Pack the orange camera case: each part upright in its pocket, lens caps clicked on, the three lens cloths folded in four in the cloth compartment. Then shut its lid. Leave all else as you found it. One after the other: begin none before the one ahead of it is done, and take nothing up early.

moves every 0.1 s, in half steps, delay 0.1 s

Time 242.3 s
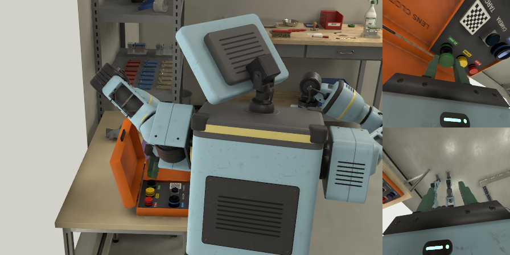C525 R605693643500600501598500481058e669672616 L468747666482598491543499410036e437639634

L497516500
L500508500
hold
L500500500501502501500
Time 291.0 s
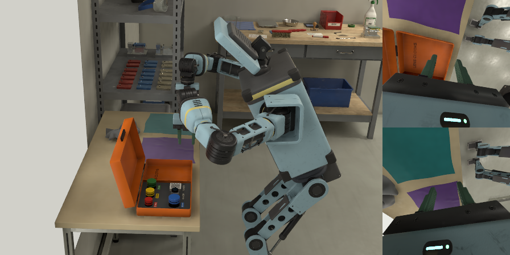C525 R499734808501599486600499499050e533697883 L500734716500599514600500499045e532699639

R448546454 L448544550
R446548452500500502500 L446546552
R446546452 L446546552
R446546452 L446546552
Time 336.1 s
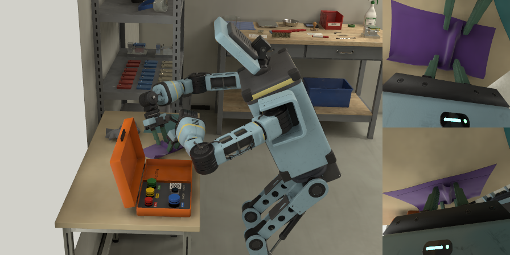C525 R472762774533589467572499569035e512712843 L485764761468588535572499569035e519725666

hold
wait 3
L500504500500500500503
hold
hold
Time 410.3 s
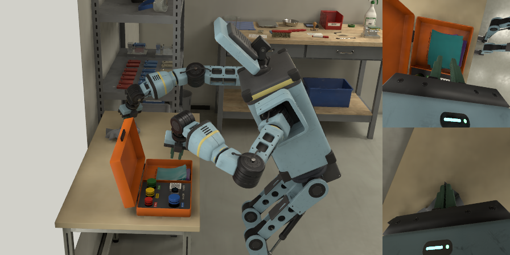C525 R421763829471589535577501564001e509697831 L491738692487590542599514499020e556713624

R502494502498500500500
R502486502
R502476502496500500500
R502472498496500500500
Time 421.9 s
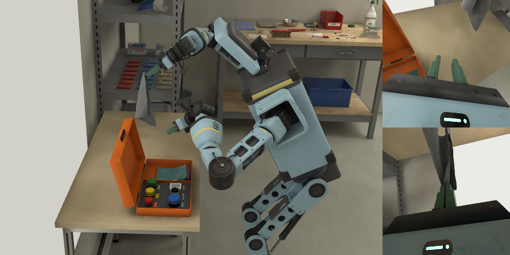C525 R454682786421562497504500400001e529655857 L484730739439563547562501579028e534729646

R492506502502518500500
R494506502502516500500
R496504502500514502500
R496504500500510500500e500492486
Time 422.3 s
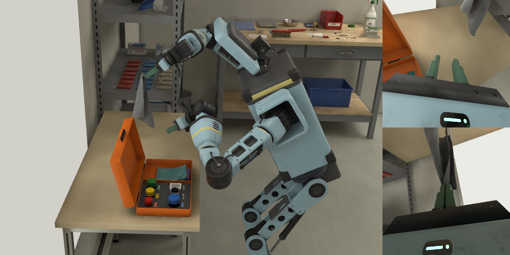C525 R452684787422562510488500401001e527654852 L483730742436562545558500582031e532730648

R498502500500506500500
R498500500500504500500
hold
hold
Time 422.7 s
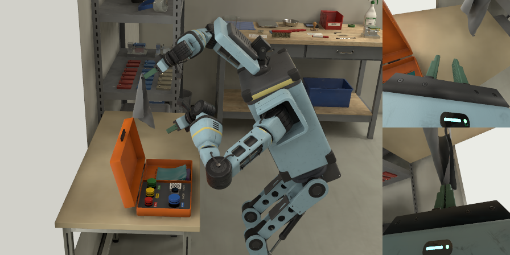C525 R452685787422561514482500402001e526653849 L483730742436562545558500581031e532730648

hold
hold
hold
hold
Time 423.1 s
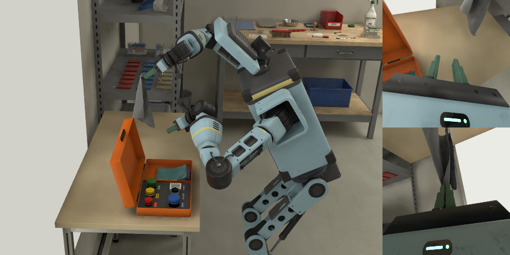C525 R451685787422562514482500402001e526653849 L483730742436562545558500581031e532730648

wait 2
L498500504
L494500508502498502500
L489500516502496502500
L485502523500496502500
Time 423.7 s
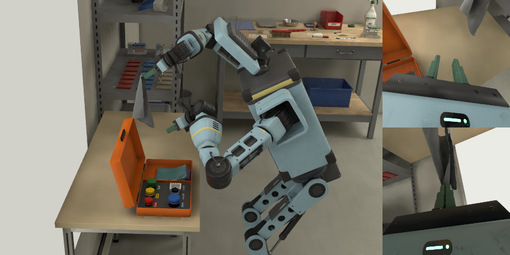C525 R451685787423562514482500402001e526653849 L483730742435561545558500582031e532731649

L479502531500494504500e479502533
L473502539502494504500
L471502543504492504500
L471504543502492504497
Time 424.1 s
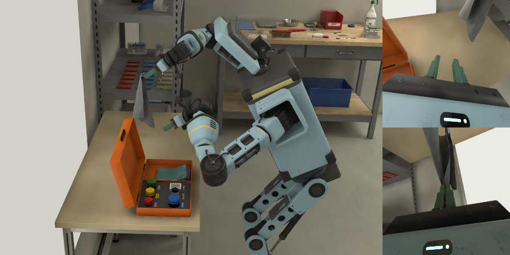C525 R451684787422561514482500402001e526652849 L478730749432560543554501584031e527731656

L471502543502492506500
L469500541502492506500
L469502543502492506500
L469502543504492504500
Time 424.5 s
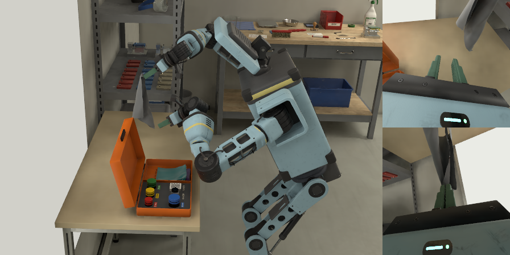C525 R451685787423562514482500402001e526652849 L472731758428556540549501587028e523734667

L471502543504492504500
L471502543502492506500
L471500541502492506500
L473500539502492504500
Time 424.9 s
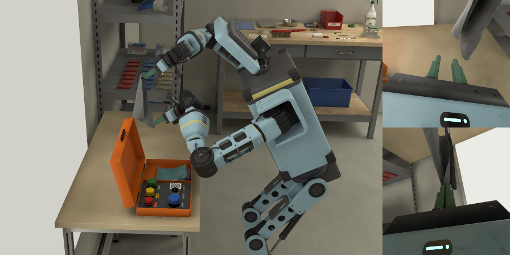C525 R451685787423562514482500402001e526652849 L465732767424553537544500590028e519735678

L477502533502492504500
L483502527
L489500516502496502500e493492516
L492498510e492490506
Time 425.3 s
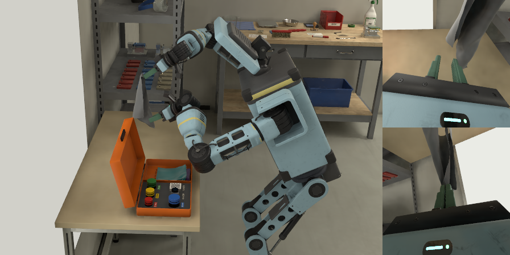C525 R451685787423562514482500402001e526652849 L460732774421551534539500592028e517735686

L496500504
hold
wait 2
L498500502
L496500502
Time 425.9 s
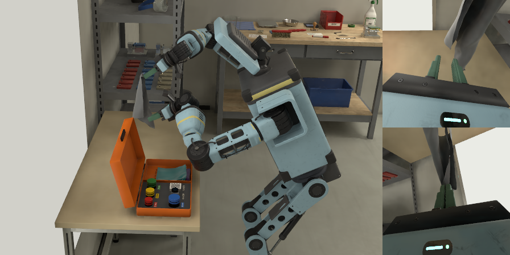C525 R451685787422562514482500402001e526653849 L459732776420550533538500592028e516733687

L492500504
L488500506500500500497
L486498508
L484498511
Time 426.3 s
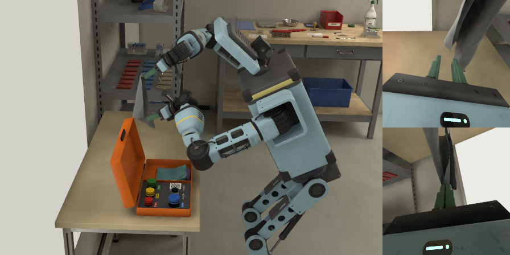C525 R451685787422562514482500402001e526653849 L457732777420550533538500592025e516733688

L482498509
L482498509
L484498509
L488498508
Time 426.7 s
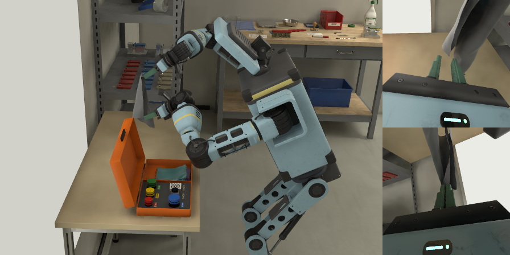C525 R451685787423562514482500402001e526653849 L454731779420550533538500592025e515732690

L492498506e496490502
L494500502e494486496
Le496490494
hold
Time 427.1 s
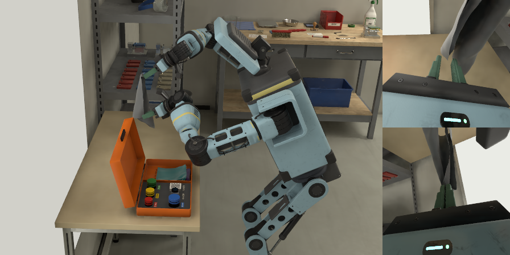C525 R451685787422562514482500402001e526653849 L452731780420550533538500592025e514730691

hold
hold
L498500502
hold
L494502504
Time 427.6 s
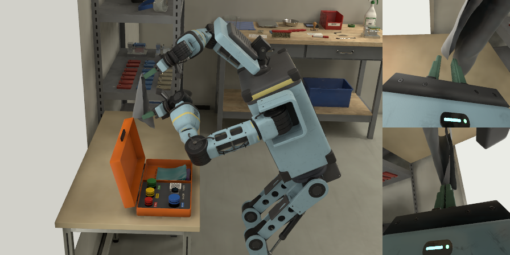C525 R451685787422562514482500402001e526653849 L451731780420550533538500592025e514729691

L492502504
L488504506
L486504506
L488504506
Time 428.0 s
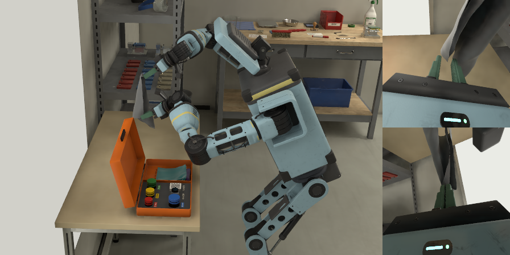C525 R451685787423562514482500402001e526653849 L450732781420550533538500592025e514729692

L490502504
L494502504
L496500502
hold
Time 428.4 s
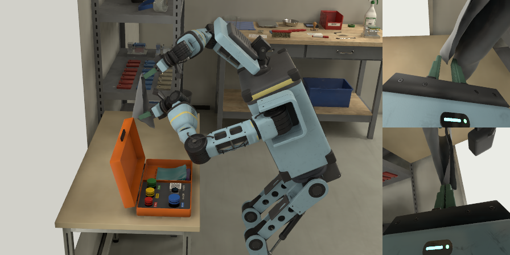C525 R451685787423562514482500402001e526653849 L448732782420550533538500592025e513729694

hold
L500500500500500500493
hold
L500502500500500500493
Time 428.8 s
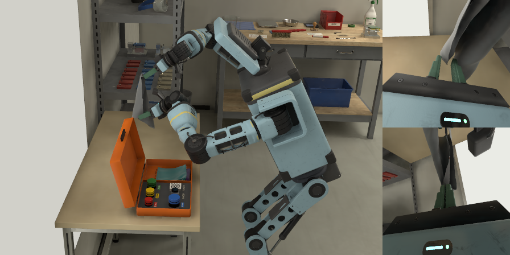C525 R451685787423562514482500402001e526653849 L447732782420550533538500592025e513729694

L500502500500500500493
L500500500
L500500500500500500496
hold
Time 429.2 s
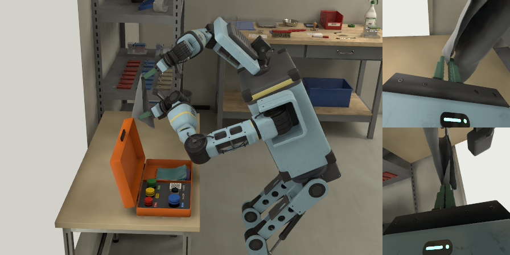C525 R451685787423562514482500402001e526653849 L447733782420550533538500592011e513729694

L500500500500500500497
hold
hold
hold
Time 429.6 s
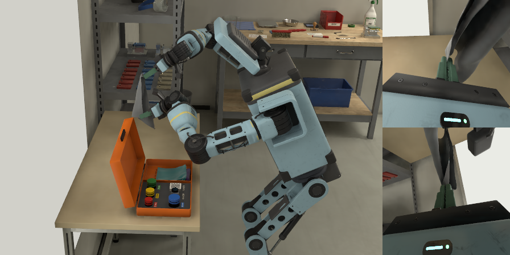C525 R451685787423562514482500402001e526653849 L447733782420550533538500592002e513729694

hold
hold
hold
R502500502500498500500 L500498498498502500500
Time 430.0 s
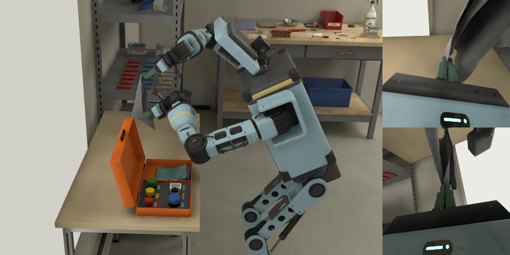C525 R451685787423562514482500402001e526653849 L447733782420550533538500592002e513729694

R504500504502494500500 L502496494498506500500
R506500504502490498500 L502494490498508500500
R506500504502490498500 L502494488496510500500
R508500506502488498500 L504494488496512500500
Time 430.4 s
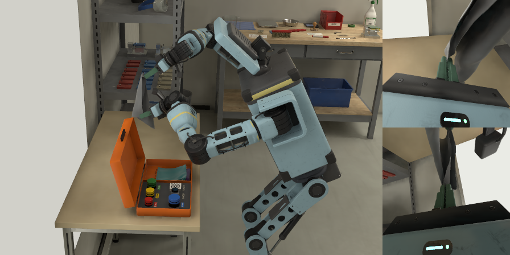C525 R452685788422562511487501401001e527653851 L448732781422551536542502591002e513728691

R508498506502486498500 L504492488496514498500
R508498508502486498500 L501492484496514498500
R510500508504484498500 L503490484494516498500
R510502508504482498500 L503488482494518498500
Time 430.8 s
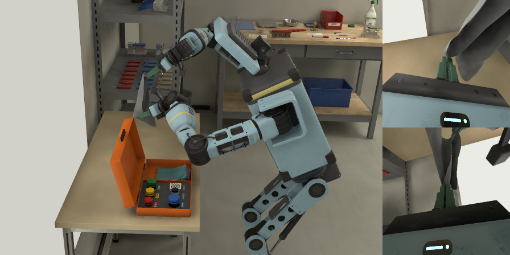C525 R454684789422563505496503400001e529654856 L448730778425552541550504587002e513726686

R512502506504480496500 L505486482494520498500
R512502508504480496500 L505486482494520498500
R512500508504478498500 L505484480492520500500
R512502508504478498500 L505482480492522500500
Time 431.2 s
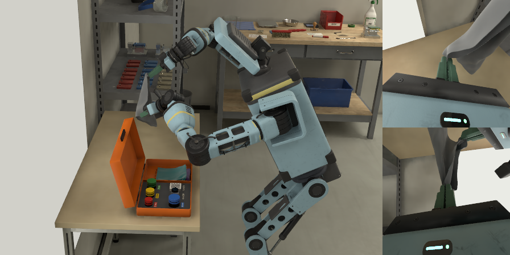C525 R456685791424564496510506401001e531656862 L449728774432555548561507579002e513723680

R514502508504476496500 L505482478492524498500
R512502508504476496500 L505482478492524498500
R512504508504474496500e517508529 L507480480492524498500e501470472
R514506508506474496500 L507480480492526498500
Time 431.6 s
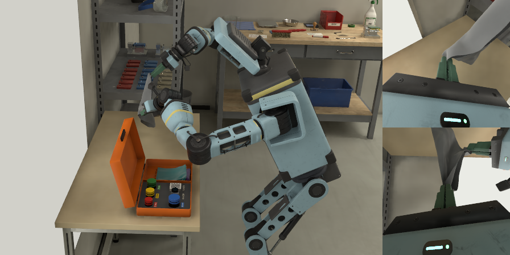C525 R459685792427567484529509405001e533658869 L451723769442559556575512565002e514719673

R514504508506474496500 L507478478492526498500
R514506508504474496500 L507478478490526496500
R514506506504472496500 L507476480490526498500
R514508506506472496500 L507476480492526498500
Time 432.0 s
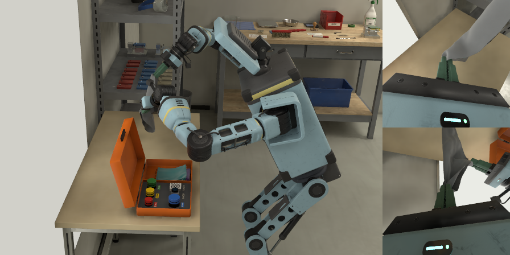C525 R462686794433569473548512413001e536661875 L452718764454564562586515548002e514713669

R512508506506474496500 L509476480492526498500
R512506504504474496500 L509476480492526498500
R512508504504474496500 L509476482490526498500
R512508504506474498500 L507476482490526498500
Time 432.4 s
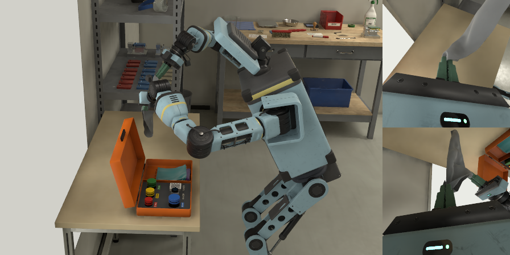C525 R465688795442573463565514425001e538665878 L454713760467568565594517530002e514708667

R512508504506474498500 L509474484492526498500
R512510504504476496500 L509474484492524498500
R512510502504476496500 L510476486492522498500
R510510502504476496500 L508476486492522498500
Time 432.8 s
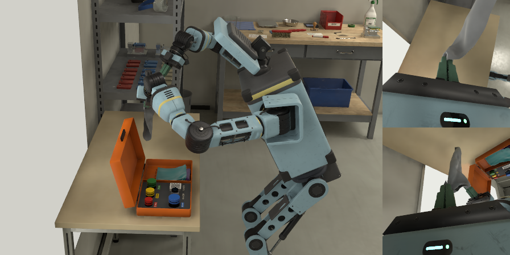C525 R468690796451575456578515439001e538668881 L456708756480573566598517511002e513704668

R510508500504478496500 L508478486492522498500
R510508500504480496500 L508478488492520498500
R508508500504480498500e498500498 L508480490494518498500
R508510500504480498500e498500498 L506480492494518500500
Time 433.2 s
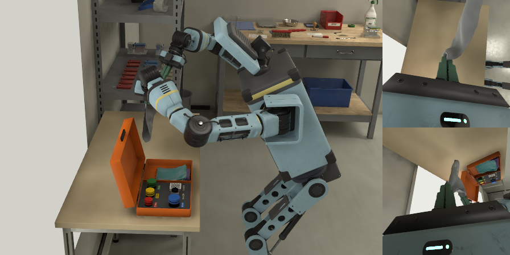C525 R470692796461578451587514453001e537671881 L458703754491577564599516495002e512699671

R508508498504482498500e496504498 L506482492494516500500
R506506498504486498500e494508498 L506482492494516498500
R506506498502486498500 L506484492494514498500
R506508498502488498500 L506486496496512500500
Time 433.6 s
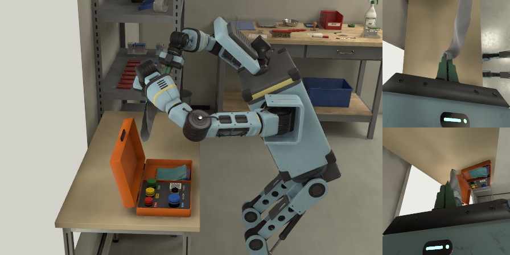C525 R471693796468580449592515465001e537671881 L459699752499579561597515482002e511694674

R504506498502490498500 L506488496496510500500
R502504500502490498500 L504490496496510500500
R502504500502492498500 L502492496498508500500
R502502500502496500500 L502496498
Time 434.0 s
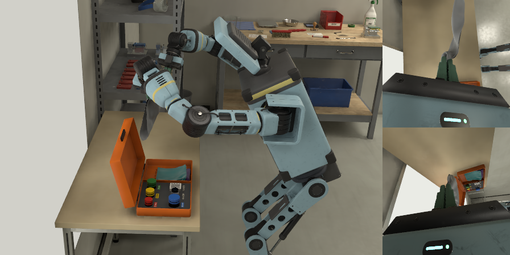C525 R472695796473581448595514473001e535673880 L460697751503581558596514474002e510691676

hold
hold
hold
R494504502500498500500 L496504500
R488508502502498502500 L490508500498498502500
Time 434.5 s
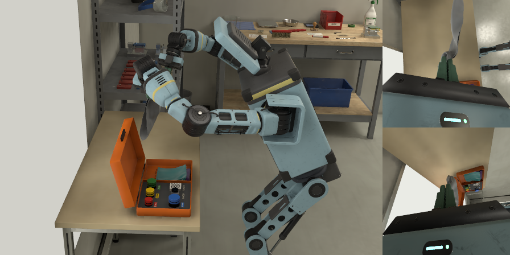C525 R472695795474581448595514474001e535673880 L460696751504581558595514474002e510691677

R476514505506496502500 L484514501496494506500
R466518507508492504500 L478518499494490508500
R458524509510490506500 L472524497492486508500
R450528510512490508500 L468526499492486510500
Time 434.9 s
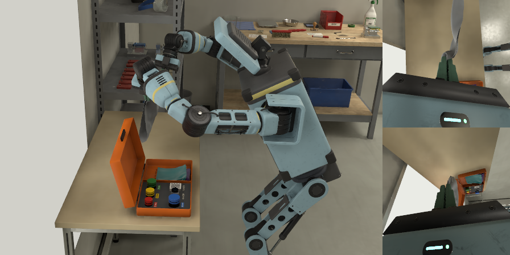C525 R468697796474583450596516478001e533674878 L457699751499583556596517477002e510691677

R448528510512490508500 L468528501492486512500
R448528512512490508500 L468528499492486512500
R450530512510490508500e481504477 L470530499492484510500
R456532509510492508500 L474530499492486510500
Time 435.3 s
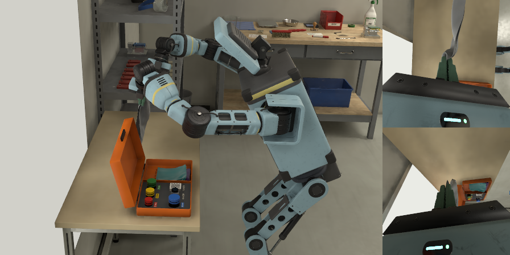C525 R457703798474585455596523487001e528676872 L450705750486585551596523486002e510692677

R480534507508494506500 L494534500494488506500
R506538502504494504500 L516536499498492504500
R522540501500496502500 L528540497498494502500
R526538499500496500500 L532540499
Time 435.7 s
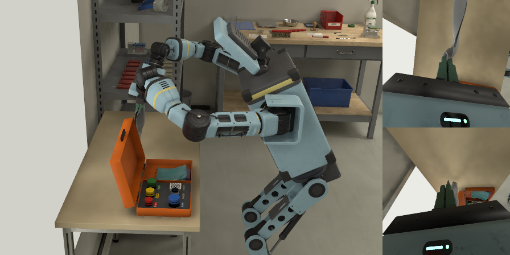C525 R452711800472587458596527494001e526678871 L449712750478586546596528494002e511696674

R528536499500496500500 L534538499500498500500
R532538499 L534538499500498500500
R534536499502498502500 L534538499498498502500
R536538499 L536538499496498502500
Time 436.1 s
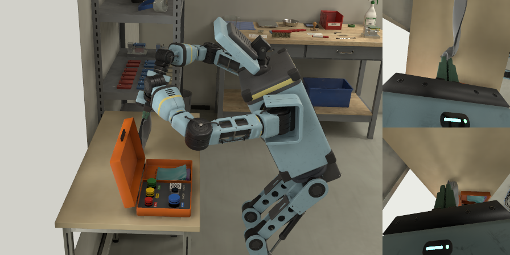C525 R457718800473586458596528496001e528681876 L455720750476586545596528496002e513701668

R536538499502500502500 L536538499496498502500
R536538499502500502500 L536538499498498502500
R536536499504500502500 L538538499498498502500
R536538499504500502500e515504516 L538538497496498504500
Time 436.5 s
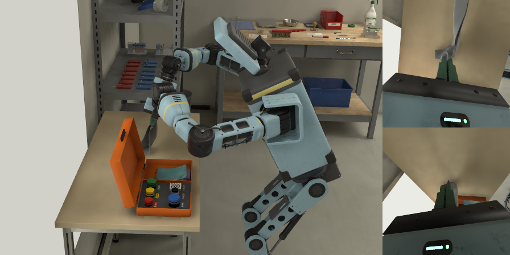C525 R465727800471587459595530497001e532684880 L464729750474587542595530497002e515706663

R536538497504498504500e513502516 L538540499496498504500
R536538499 L536540499498498502500
R538538499502500502500 L536540499498498502500
R538538499502500502500 L536538497496498504500
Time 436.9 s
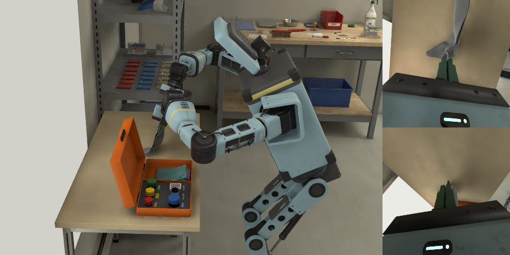C525 R473735799469587462595532498001e534686883 L472737750471587540595532498002e518710659

R536538499504500504500 L538538499496498504500
R536538499 L538538499498498502500
R538538499502500502500 L538540499498498502500
R536538497502500502500 L536538499496498502500
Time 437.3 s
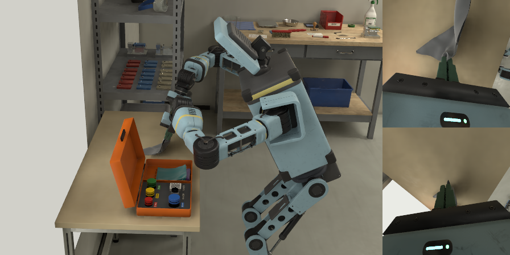C525 R481744799467587464594535498001e537689886 L480746750468587538594535498002e520715657

R536538497504500504500 L536538499496498504500
R536536499 L534536499496498504500e508512492
R532530499502500502500 L532532499498498502500
R526526499e504506504 L528526499
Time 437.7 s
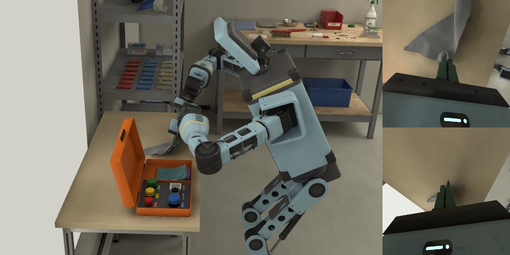C525 R488752799465587465593537499001e538692888 L488754749466587535593537499002e522719655

R524522499 L524522499
R522516499 L522518499
R520514499 L518516499
R516512499 L516512499
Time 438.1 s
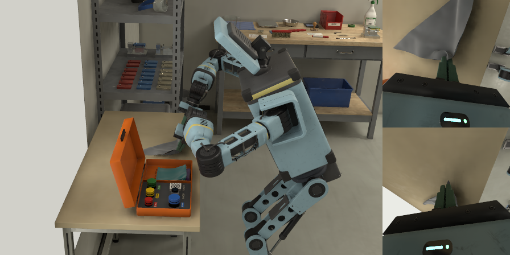C525 R494757799465587466593537499001e539694889 L493759749465587535593537499002e524721654

R512510500 L512510500
R508506500 L506506500
L504502500
L502500500
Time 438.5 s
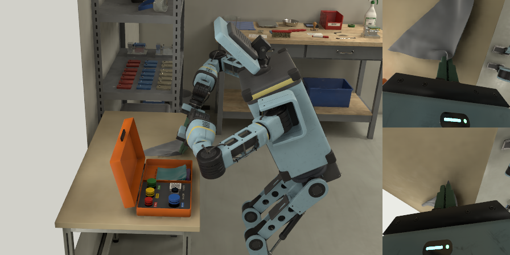C525 R497759799465587466593537499001e540695889 L496761749465587535593537499002e525723654

hold
hold
L500498500500500502524
L500496500
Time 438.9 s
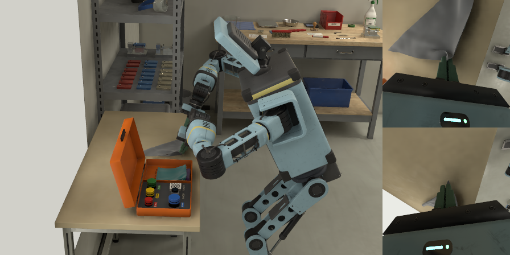C525 R497759799465587466593537499001e540695889 L496761749465587535593537499003e525723654

L500496498
L502494496
hold
hold
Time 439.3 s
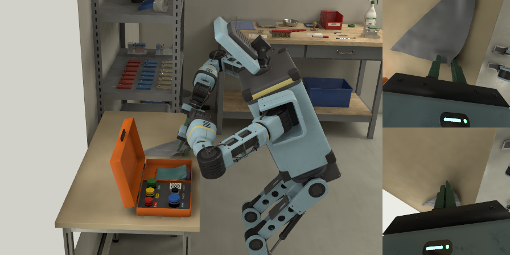C525 R496759799465587466593537499001e540695889 L496760749465587535592538499026e525722653

L500498498500500498500
L502494496500500496500
L504484492500498494500
L506478490498500490500
